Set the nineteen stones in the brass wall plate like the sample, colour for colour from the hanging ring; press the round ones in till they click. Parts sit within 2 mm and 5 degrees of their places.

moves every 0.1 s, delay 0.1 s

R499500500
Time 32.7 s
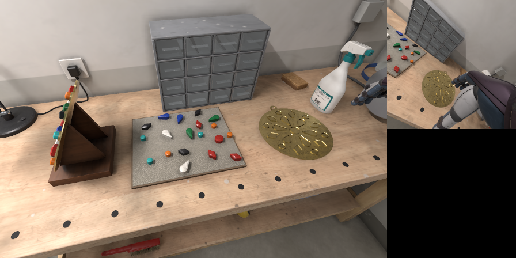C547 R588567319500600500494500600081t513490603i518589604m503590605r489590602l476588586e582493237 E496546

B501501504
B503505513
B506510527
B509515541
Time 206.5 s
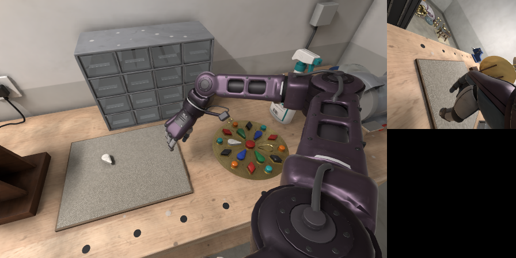C547 R483615341484598514430499429023t513514604i513565606m505536562r492534555l482532550e565560324 E457546

R428503497504496503500
R428505496504497503500
R429507494504498504500
R431509494504498504500e440508508
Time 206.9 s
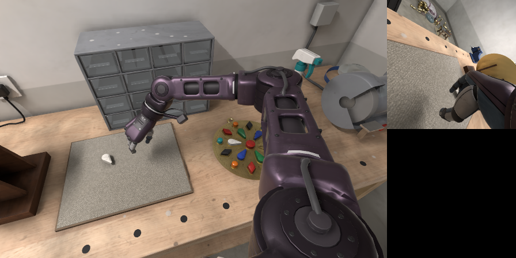C547 R454617340479596518434500425023t513514604i513565606m505536562r492534555l482532550e542563333 E457546

R438510494504498503500
R449510495504499503500
R465509496
R479507498502501502500
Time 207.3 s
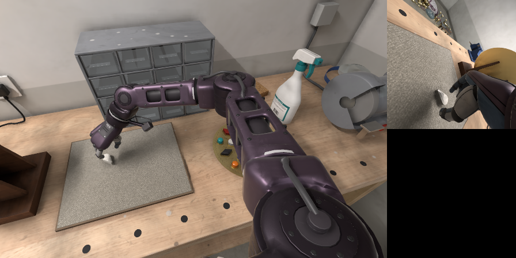C547 R431621338475595521436500424023t513514604i513565606m505536562r492534555l482532550e521566335 E457546

R490504499
hold
hold
hold
hold
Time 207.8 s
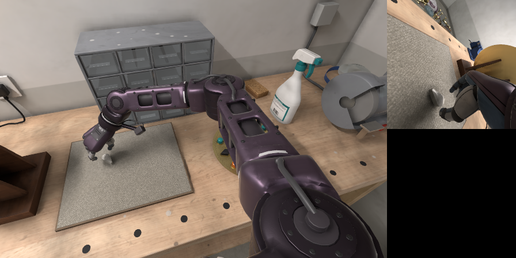C547 R427622338474594522435500424023t513514604i513565606m505536562r492534555l482532550e515568335 E457546

hold
R501499498
hold
R501499498
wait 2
R500505499500499500500t500505500i500494500
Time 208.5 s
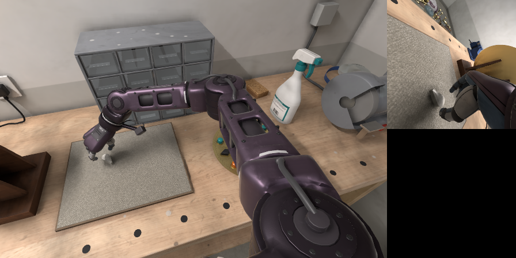C547 R428622337474594523435500424023t513514604i513565606m505536562r492534555l482532550e516568335 E457546

R500510499
R500513499i500494500
R500511499t500504500i500493500
R500507499t500504500i500493500
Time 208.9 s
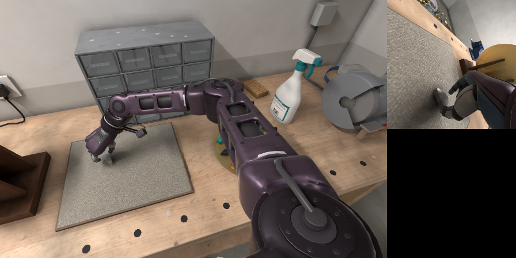C547 R428626338474594522436500424016t513519605i513559606m505536562r492534555l482532550e515570334 E457546

Rt500504500i500493500
Rt500505500i501493500
Rt500504499i501494498
Rt501510497i502489496m500500498r500501498l500501498
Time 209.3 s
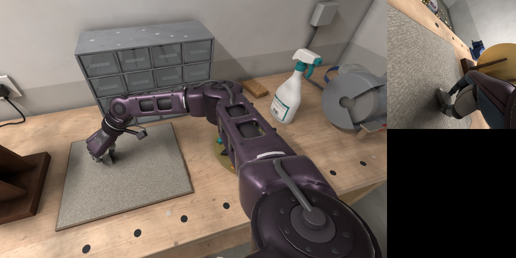C547 R428627338474594522436500424011t513521605i513554607m505536562r492534555l482532550e515571334 E457546

Rt501515495i502484493m500500497r500500497l501500498
Rt501516495
Rt501517496i502485495m500500497r500500498l501500498
Rt501516496r500500498
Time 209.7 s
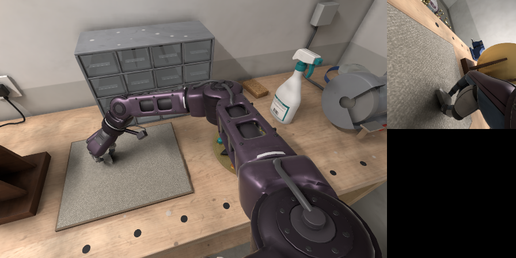C547 R428627338474594522436500424010t513521604i513552605m505537559r492534553l482533548e515571334 E457546

R500495498m500500497r500500498l500500498
R500486498
R508480501499504499500m500500497r500500498l500500498e511487503
R523479505496511497500e525483504
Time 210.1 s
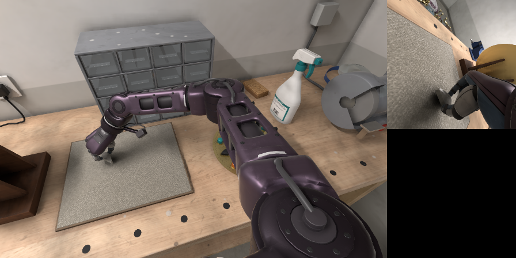C547 R428624337474594522435500424010t513522604i513552606m505537557r492534551l482533546e515570334 E457546

R540482510493518495500e539481504
R552485512492522495500m500500498r500501498l500501498
R556489513493524496500
R557491512494526496500
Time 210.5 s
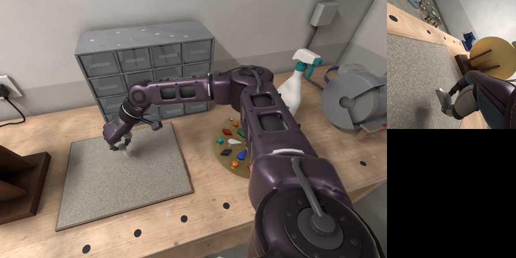C547 R444618342485597519418498442010t513522604i513552606m505537554r492534549l482534544e529563335 E457546

R556493511495526496500
R556494510496527496500m500501499r500501499l500501499
R555495509496527496500
R554496508497528496500
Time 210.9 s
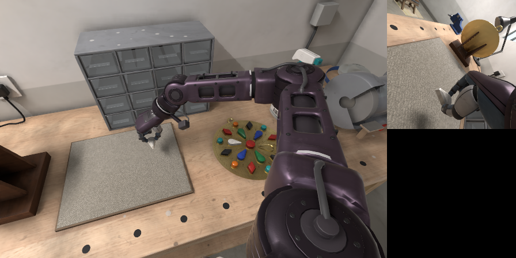C547 R467615346496599516403500475010t513522604i513552606m505537553r492535548l482534543e551559331 E457546

R553497507498528496500
R553498507498529497500
R553499506499529497500
R552500505499530497500
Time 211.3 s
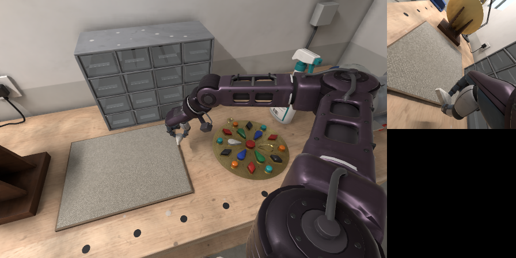C547 R489614350506599513401504514011t513522604i513552606m505538553r492535547l482535542e569558322 E457546

R551500504500530496500
R551501504500531496500
R552502503501531496500
R552503502502532497500
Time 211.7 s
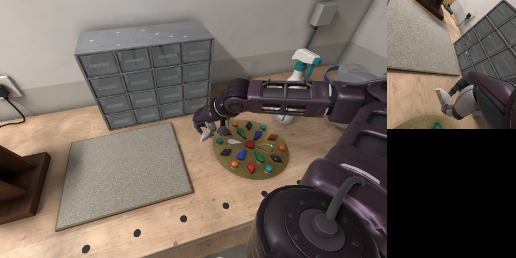C547 R510615352515599508416508553011t513522604i513552606m505538553r492535547l482535542e581556310 E457546

R551504501502532497500
R553505500502533496500
R553506499503533495500
R552507498504533495500t502516496r499501500
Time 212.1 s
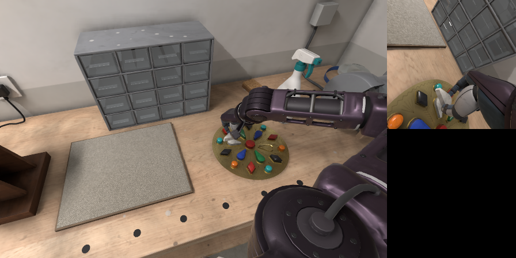C547 R531616352521598503447509584011t513522604i513552606m505538553r492535547l482535542e590554299 E457546

R551508498504533495500
R550509497505533494500
R545510497505531494500
R537510497505527494500e503508496
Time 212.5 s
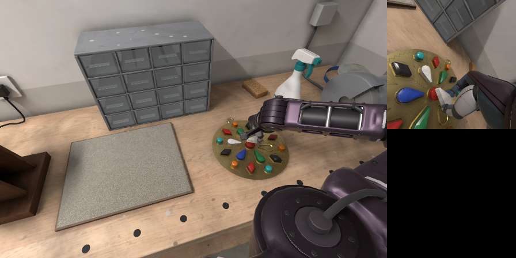C547 R552620351528596498490505599010t513522605i513553606m505538553r491536547l482535542e594553291 E457546

R526508498504521494500e499505502
R514505499502514496500e497499506
R506503499501507497500e497494507
Re498497504
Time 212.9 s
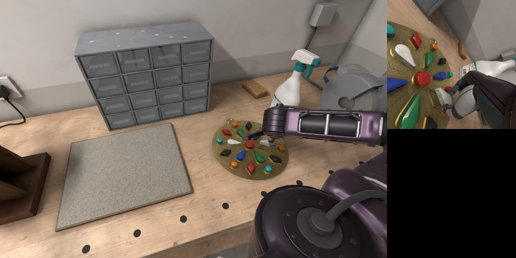C547 R562623350533594494516500599010t513522605i513553606m505538553r491536547l482535542e594554291 E457546

R499500500500501499500
hold
hold
hold
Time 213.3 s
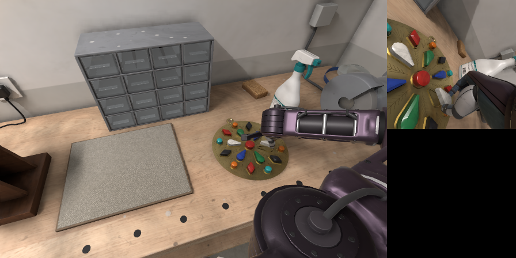C547 R562624350534594494518500598010t513522605i513553606m505538553r491536547l482535542e593554292 E457546

hold
hold
R498500500
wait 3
R499505500500499500500
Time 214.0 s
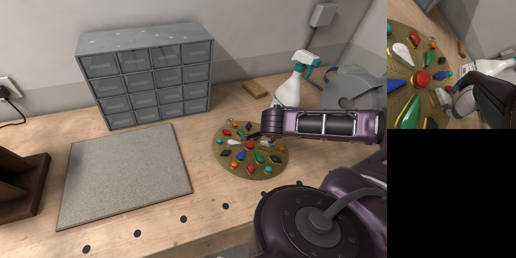C547 R562624350534594494518500598010t513522605i513553606m505538553r491536547l482535542e593554292 E457546

R500511500
R500514500500499500500
R499512500
R500507499
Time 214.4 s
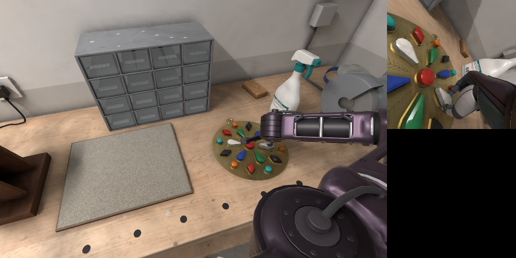C547 R562628350534594494516500599010t513522605i513553606m505538553r491536547l482535542e593554293 E457546

hold
R498500499
R496500500
R497501500
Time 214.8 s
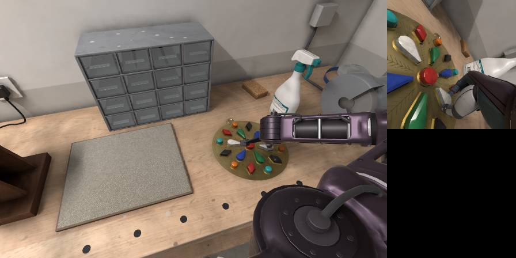C547 R562629350534594494516500599010t513522605i513553606m505538553r491536547l482535542e592554294 E457546

R499501500
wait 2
R500500500t501508498i501492498
R500499500t500501500i500500501
Rt500498500i500502500
